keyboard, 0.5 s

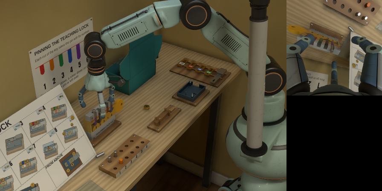R -164 936 1275, 0 100 -1, -67 -1 -74, 104, tips 0 -64 147, 50 29 147, -50 29 147. Base. Camera 1101, 0 57 82, 100 0 0

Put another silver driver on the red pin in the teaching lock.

> d8 s31 e10 x37 thumb 0 14 0 index -15 -9 -10 middle 15 -9 -10
